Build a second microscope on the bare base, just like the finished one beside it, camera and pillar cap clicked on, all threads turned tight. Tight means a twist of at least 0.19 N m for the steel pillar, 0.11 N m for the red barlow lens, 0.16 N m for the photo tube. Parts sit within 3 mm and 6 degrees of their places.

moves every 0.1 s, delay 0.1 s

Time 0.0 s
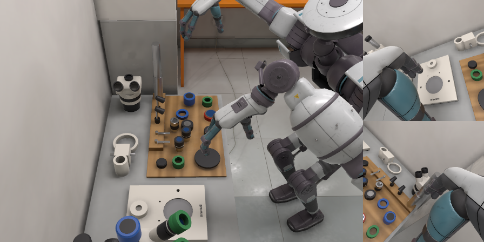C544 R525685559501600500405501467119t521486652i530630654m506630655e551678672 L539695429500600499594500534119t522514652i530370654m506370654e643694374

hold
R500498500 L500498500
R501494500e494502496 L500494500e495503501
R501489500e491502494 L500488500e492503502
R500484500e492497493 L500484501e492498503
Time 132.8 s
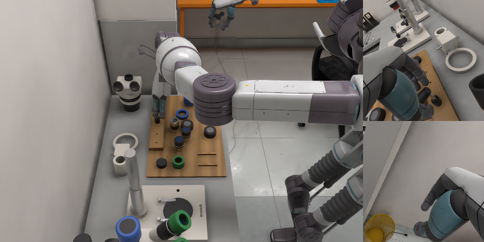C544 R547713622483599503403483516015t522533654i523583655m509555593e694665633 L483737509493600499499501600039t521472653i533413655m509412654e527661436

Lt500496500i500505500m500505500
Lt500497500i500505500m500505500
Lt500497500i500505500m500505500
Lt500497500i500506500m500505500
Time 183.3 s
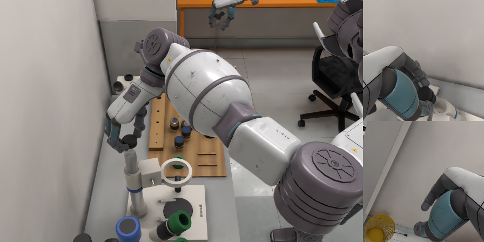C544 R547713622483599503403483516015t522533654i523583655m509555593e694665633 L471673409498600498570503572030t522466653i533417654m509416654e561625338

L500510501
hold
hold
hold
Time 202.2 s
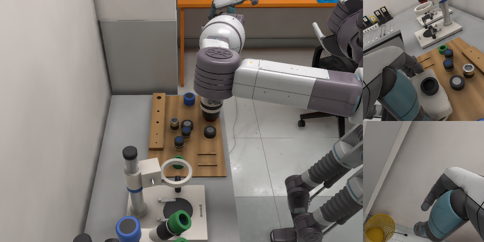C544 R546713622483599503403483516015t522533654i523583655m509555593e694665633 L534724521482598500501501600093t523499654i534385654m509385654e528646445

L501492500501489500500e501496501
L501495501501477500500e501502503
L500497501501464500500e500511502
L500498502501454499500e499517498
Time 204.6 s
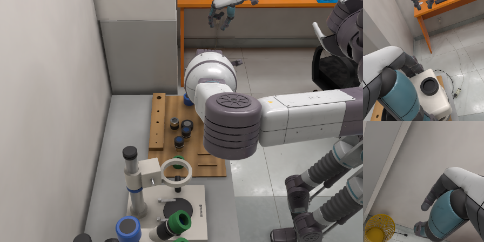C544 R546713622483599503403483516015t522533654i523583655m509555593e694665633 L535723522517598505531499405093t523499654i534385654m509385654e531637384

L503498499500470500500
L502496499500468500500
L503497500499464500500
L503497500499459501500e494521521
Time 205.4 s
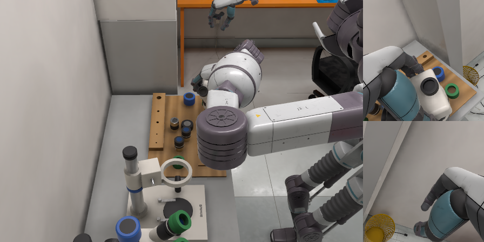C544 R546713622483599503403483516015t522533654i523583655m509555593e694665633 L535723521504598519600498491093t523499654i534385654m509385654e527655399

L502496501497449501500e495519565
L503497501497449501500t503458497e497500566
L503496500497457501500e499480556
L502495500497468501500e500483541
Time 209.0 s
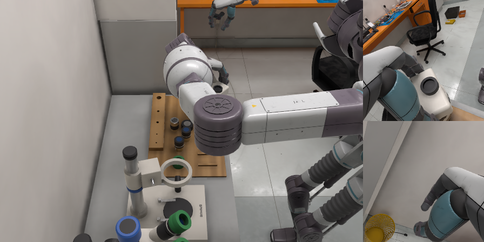C544 R547713621483599503403483516015t522533654i523583655m509555593e694665633 L534724522509599488418501443093t524499654i534385654m509385654e526655410

L502505502499552501500e499500559
L502505502499552502500e501505555
L503505502499552502500e504512550
L502505501499552502500e505506544
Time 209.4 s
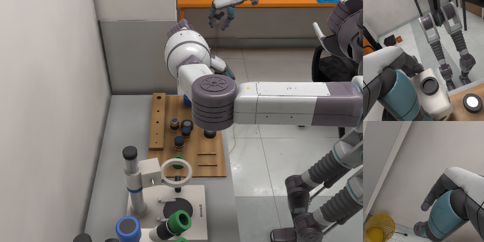C544 R547713621483599503403483516015t522533654i523583655m509555593e694665633 L535724522498599485401500512093t524499654i534385654m509385654e526657431

L502505501500552502500e505494538
L502505500500553503500e505487531
L502505500500553503500e504484524
L501505500501552503500e503482517
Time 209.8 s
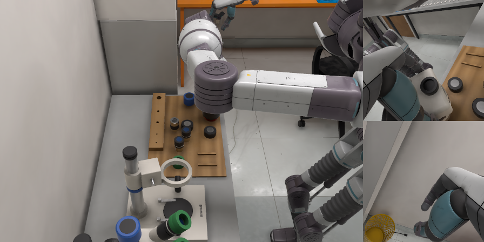C544 R547713622483599503403483516015t522533654i523583655m509555593e694665633 L535724522488599490435500576093t524498654i534384654m509385654e528653444

L501506499501552502500e501490507
L501505499501546502500
L501505500502536502500
L500505501502522501500
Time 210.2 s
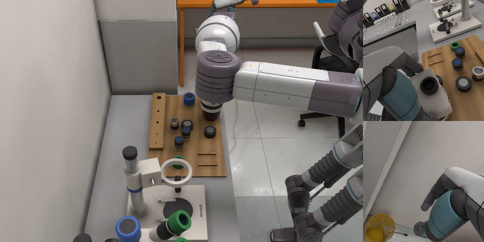C544 R547713622483599503403483516015t522533654i523583655m509555593e694665633 L535724522483599499492499600093t523498654i534384654m509384654e528648445

L501505501502510500500
L501505501502503500500
hold
Lt502458497
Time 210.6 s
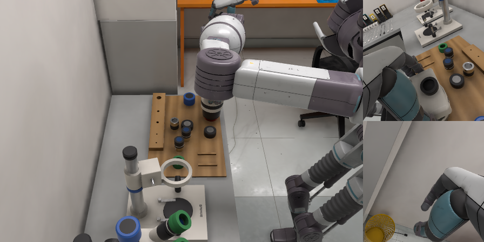C544 R547713622483599503403483516015t522533654i523583655m509555593e694665633 L535724522482598500500500600093t522498654i534384654m509384654e528647445

L500502500
L499498498501500500500
L498494498500500500500
L499492498
L500491499501494500500e500493500
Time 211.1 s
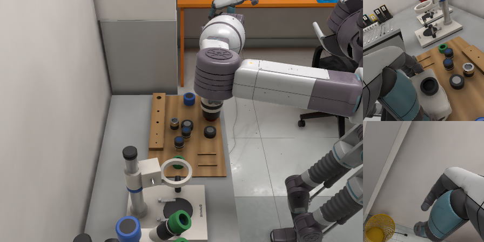C544 R546713622483599503403483516015t522533654i523583655m509555593e694665633 L534724521482598500500500600093t522498654i534384654m509384654e528646444

L502494500501484500500e501497504
L501496501500471500500e501506505
L501497502500459500500e500514502
L499497502500451499500e499518496
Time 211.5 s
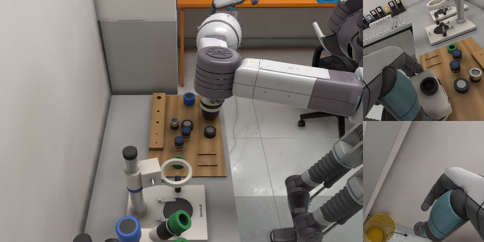C544 R547713622483599503403483516015t522533654i523583655m509555593e694665633 L535722521483598495472500596093t522498654i534384654m509384654e528648445

L499497502501449499500t503458497e498517489
L499497501501449499500e497515481
L500498500501449499500e496514474
L499497500501449499500
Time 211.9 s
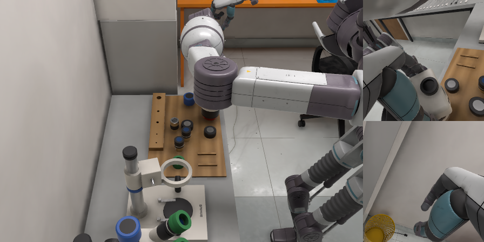C544 R546713622483599503403483516015t522533654i523583655m509555593e694665633 L534723522490598486415499553093t523498654i534384654m509384654e527655438

L499496500501449499500e495510461
L499497499501449499500e496507453
L499496499501448499500e498505448
L499496499501448499500e501503443
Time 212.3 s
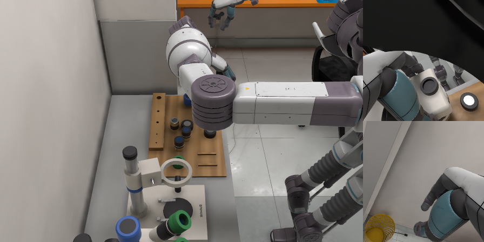C544 R546713622483599503403483516015t522533654i523583655m509555593e694665633 L534723522502598482401499483093t523498654i534384654m509384654e526658421

L499496498502449499500e503500441
L499496498502449500500e505494441
L500496498502449500500e507487443
L501496499502452499500e508479450
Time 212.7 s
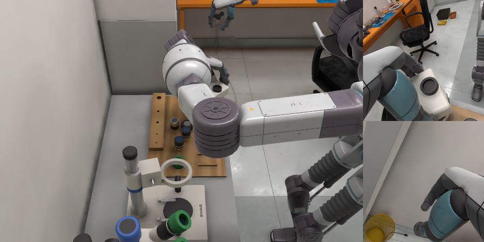C544 R546713622483599503403483516015t522533654i523583655m509555593e694665633 L534723521512598488438498421093t523498654i534384654m509384654e527656398

L501495499502457499500e508473461
L501495499502462500500e507466472
L501495499502467500500e507462480
L502496499502471500500
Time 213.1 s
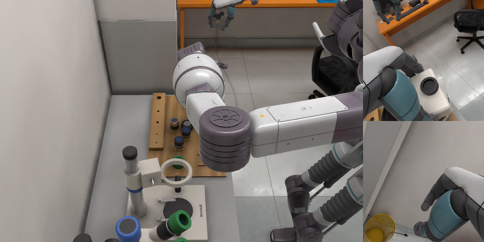C544 R546713622483599503403483516015t522533654i523583655m509555593e694665633 L534723521517598498494499400093t523498654i534384654m509384654e530643386

L502495499501474500500
L504498499500475500500e503490495
L504498499500474500500e502518490
L503498499500471500500e501528491
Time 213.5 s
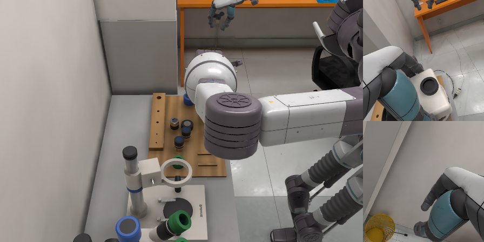C544 R547713622483599503403483516015t522533654i523583655m509555593e694665633 L535723522517598505532499405093t523498654i534384654m509385654e531639383

L502496499500469500500
L503496500500466500500
L503497500499461501500e495521515
L503498500499456501500e492518529
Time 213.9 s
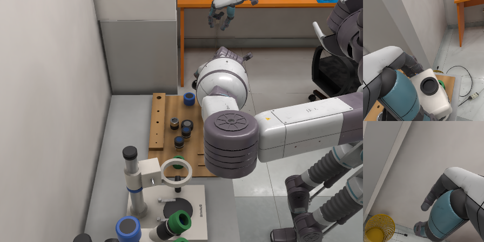C544 R546713621483599503403483516015t522533654i523583655m509555593e694665633 L535724521514598512572499430093t523498654i534384654m509385654e531649384

L502497500499453501500
L502496500498451501500e489515553
L503496500498449501500e490514562
L503496501498449501500e493518565
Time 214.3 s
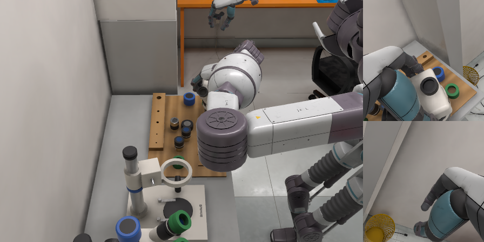C544 R546713622483599503403483516015t522533654i523583655m509555593e694665633 L535723521503598518600498491093t523498654i534384654m509385654e527657402

L504497501498449501500e496513566
L503497500497452500500e498489563
L502495500497462501500e500479551
L501496500497475501500e501487533
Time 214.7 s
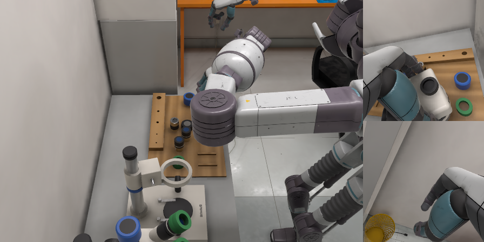C544 R546713622483599503403483516015t522533654i523583655m509555593e694665633 L535723521491598516582498558093t523498654i534384654m509385654e526656425

L500500500499488501500e501498517
L498502500
L498503499
L499504498499503500500
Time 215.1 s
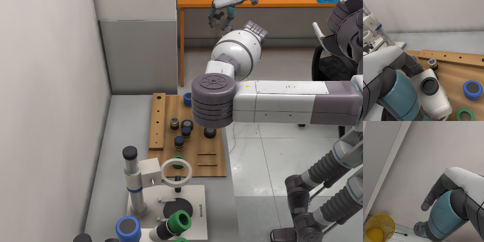C544 R547713622483599503403483516015t522533654i523583655m509555593e694665633 L535724522488598514571499570093t524498654i534384654m509385654e526656429

L499504498499513500500
L498504498499526500500e499482480
L497504498500539500500e499474464
L497504497500547500500e500473451
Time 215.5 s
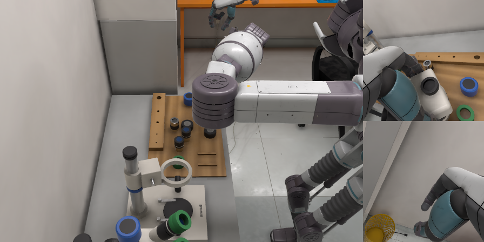C544 R547713622483599503403483516015t522533654i523583655m509555593e694665633 L535724522491598515586500551093t524499654i534385654m509385654e525650421

L497504497500551500500e503477443
L497504498500552500500e506480439
L497504499501552500500t499457496m500520498e510483442
L497504499501552500500e512484449
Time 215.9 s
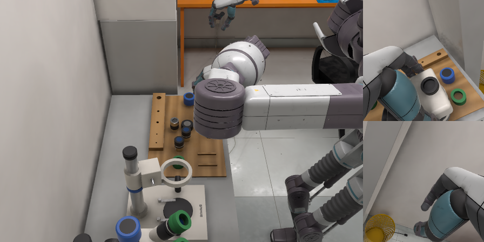C544 R547713621483599503403483516015t522533654i523583655m509555593e694665633 L535724522502599517598501482093t525499654i534385654m509385654e527640399

L497503499501550499500e512481461
L497503499501546499500e510475476
L498503499501538499500
L498503499501529499500e505470503
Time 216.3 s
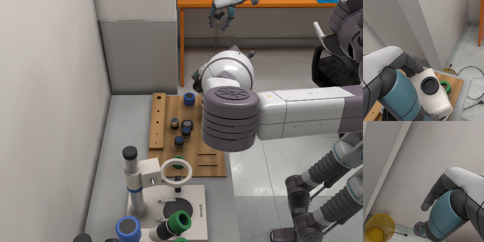C544 R547713622483599503403483516015t522533654i523583655m509555593e694665633 L534724522512599511565501424093t525498654i534384654m509385654e531629388

L498503499500524499500
L498503499500523500500
L498503499500522500500
L497502500500519500500
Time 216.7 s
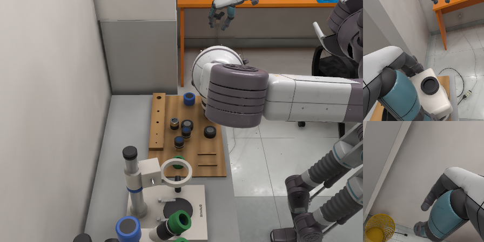C544 R547713622483599503403483516015t522533654i523583655m509555593e694665633 L534725522515599507534501406093t525498654i534384654m509385654e533614395

L497503500500517500500e495524494
L499503500500517500500t498458497e491553481
L498503499500518500500
L498503500500519500500
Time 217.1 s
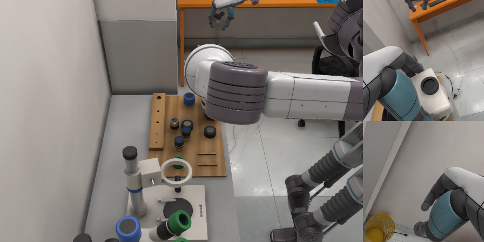C544 R547713622483599503403483516015t522533654i523583655m509555593e694665633 L534725522516599502510501400093t525498654i534384654m509385654e531628391

L499503501500524500500
L501504502500530500500e494547508
L500504501500535500500e493541519
L499504502500541501500e492535533
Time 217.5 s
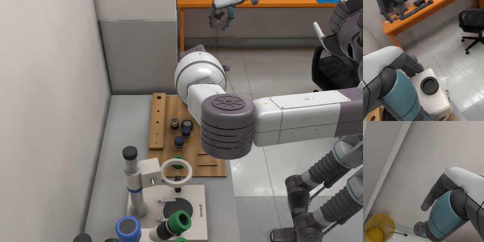C544 R547713622483599503403483516015t522533654i523583655m509555593e694665633 L534725522516599496473501404093t524498654i534384654m509385654e528646393

L500504502500548501500e492530545
L501504502499551501500e494520553
L501505502499552501500e495511559
L501505501499552501500e497504560
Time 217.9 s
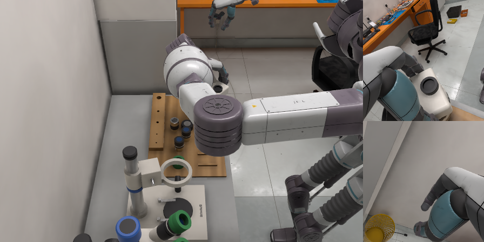C544 R547713622483599503403483516015t522533654i523583655m509555593e694665633 L535724522509599488419501441093t524498654i534384654m509385654e526655412

L501505501499552501500e500500559
L501505501499552502500e503509554
L501505500499552502500
L501505500499552502500
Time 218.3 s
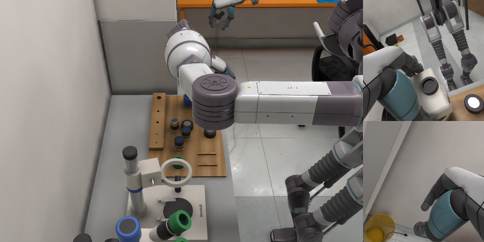C544 R547713622483599503403483516015t522533654i523583655m509555593e694665633 L535725522499599486401500510093t523498654i534384654m509384654e526657432

L501505499499552503500e505492536
L501505499500552503500e504486529
L501505499500553503500t502458497e503483521
L501505499500553502500e502486513
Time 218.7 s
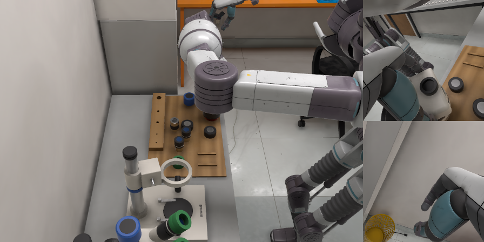C544 R547713622483599503403483516015t522533654i523583655m509555593e694665633 L535725522488599491433499574093t522498654i534384654m509384654e528652444

L500505498501551502500e501492504
L500505499502542502500e499494496
L500505499502530502500e499493496
L499505500502517501500e499495497
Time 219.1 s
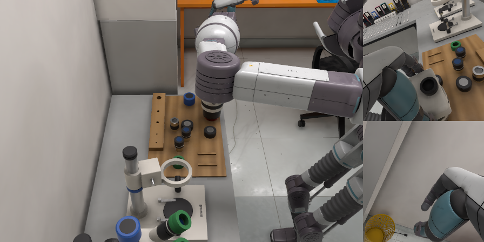C544 R547713622483599503403483516015t522533654i523583655m509555593e694665633 L535724522483599499491499600093t522498654i534384654m509384654e528648445

Lt504458497e500499498
hold
hold
L498500498501500500500t504456496i498523501m499522498
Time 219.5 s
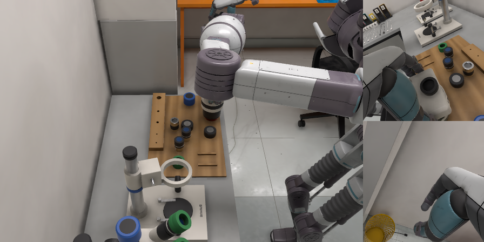C544 R547713622483599503403483516015t522533654i523583655m509555593e694665633 L535724522482598501501499600093t522498654i534384654m509384654e528647445

L498496497500500500500t504454495m499523498
L498493497t504453495i498524501m499523498
L500492498500498500500e500492499
L501492500501489500500e501494503
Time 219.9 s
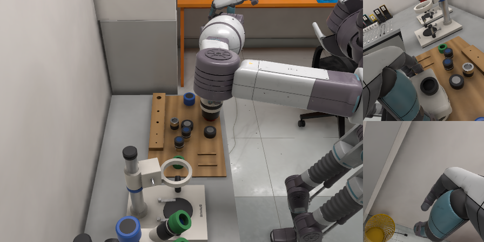C544 R546713622483599503403483516015t522533654i523583655m509555593e694665633 L534724521482598500500500600093t524498654i533384655m508385654e528646444

L502495501501478500500e501501504
L501496502500464500500e501511503
L500497502500454499500e500517499
L499497502500450499500
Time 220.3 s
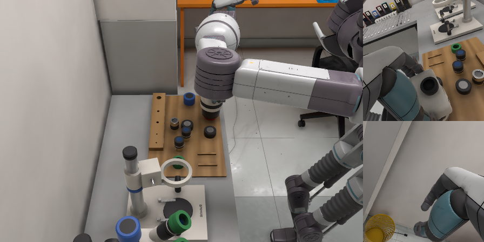C544 R547713622483598503403483516015t522533654i523583655m509555593e694665633 L535722522483598494463499593093t524498654i533384655m508385654e528649445

L499498500500449499500t501453495e497517485
L499497500501449499500e496513478
L499496500501449500500
L499496500501449499500e495511463
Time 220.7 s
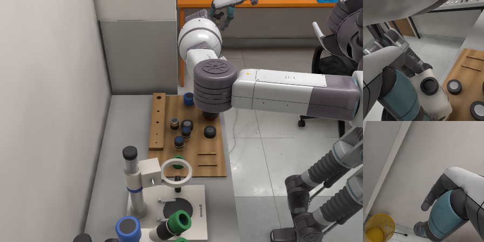C544 R546713622483599503403483516015t522533654i523583655m509555593e694665633 L534723522491598485411499545093t523498654i533384655m508385654e527656437

L499497500501449499500e496509457
L499497500501449499500e497506450
L499496499501449499500
L499497498502449499500e502502441
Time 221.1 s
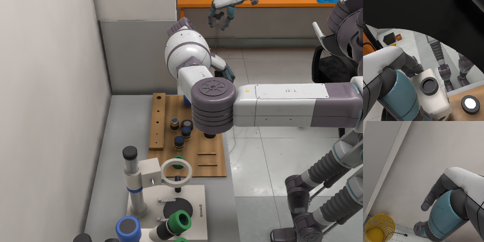C544 R546713622483599503403483516015t522533654i523583655m509555593e694665633 L534723522504598482404499474093t523498654i533384655m508384654e526659418

L499496498502449500500
L500495498502449500500e506489441
L501496498502450500500e507483446
L500495499502454500500e508475455
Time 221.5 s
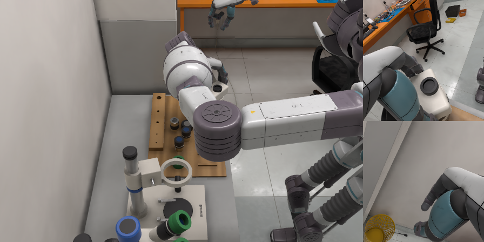C544 R546713622483599503403483516015t522533654i523583655m509555593e694665633 L534723521514598489446498416093t523498654i533384655m508384654e528655396

L500494499502460500500e508469467
L502496499502465500500e507464477
L502496499502469500500e506462485
L502495499502472500500e505462493
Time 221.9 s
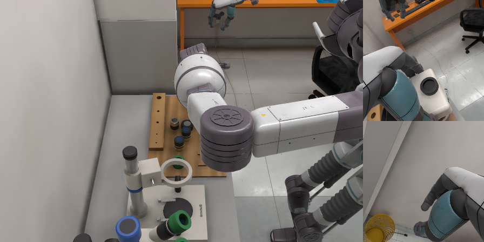C544 R546713622483599503403483516015t522533654i523583655m509555593e694665633 L534723521517598499499499400093t523498654i533384655m508384654e530641386

L503496499501474500500e504476496
L504497499500474500500e503491496
L503497499500474500500e502503496
L503497499500473500500
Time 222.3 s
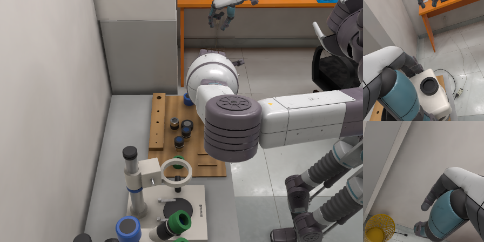C544 R546713622483599503403483516015t522533654i523583655m509555593e694665633 L535723521517598506537499407093t523498654i533384655m508384654e531636384

L503497500500472500500
L503497500500468501500e497520506
L502497499499461501500
L503497499499456501500e491519528
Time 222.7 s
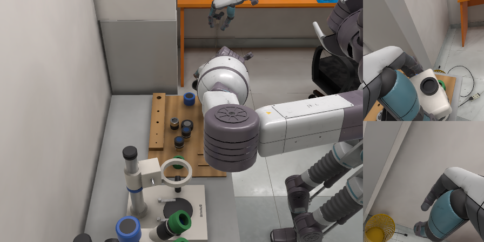C544 R546713622483599503403483516015t522533654i523583655m509555593e694665633 L535724521513598513573499432093t523498654i533384655m508384654e530645385

L503496500499452501500e489515544
L503497501498450501500t501453495e489513555
L503496501498449501500e491515562
L503496501498449501500e494519564
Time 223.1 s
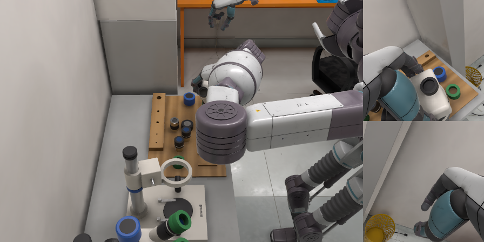C544 R546713622483599503403483516015t522533654i523583655m509555593e694665633 L535724521502598519600498495093t522498654i533384655m508384654e526653404

L503498500498449500500e497510565
L503496500497454500500e499501557
L502495500497465501500e501500543
L502498500498478501500e502500529
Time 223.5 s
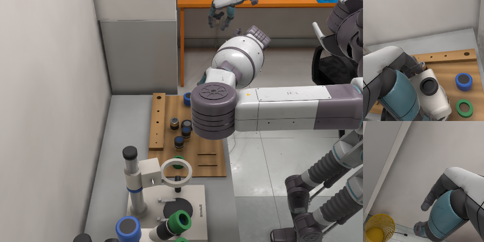C544 R546713622483599503403483516015t522533654i523583655m509555593e694665633 L535723521491598516580498559093t522498654i533384655m508384654e526657425

L499500500499490501500
L498502500499497501500
L499504499e500500503
L499505498499505500500e500496498
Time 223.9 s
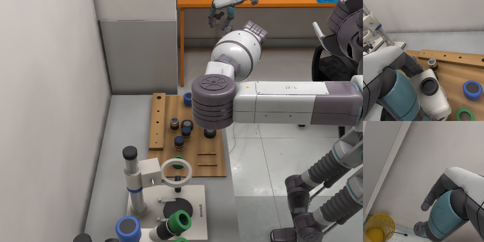C544 R547713622483599503403483516015t522533654i523583655m509555593e694665633 L535724522487598514571499570093t522498654i533384655m508385654e526657429

L498505498499516500500e499489488
L497505497499529500500e498481475
L497505497500541500500e499476461
L497505497500548500500e501474449
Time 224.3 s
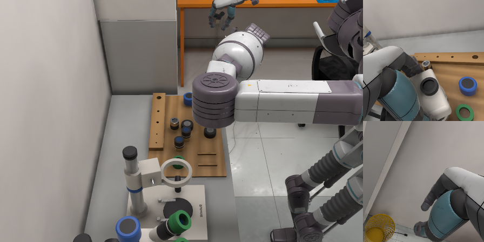C544 R547713622483599503403483516015t522533654i523583655m509555593e694665633 L535724522491598516588500548093t522499654i533385655m508385654e525649420

L496505497500552500500e505477443
L496505498500552500500e507481441
L497505498500552500500e510484445
L497505499500551500500e511484453
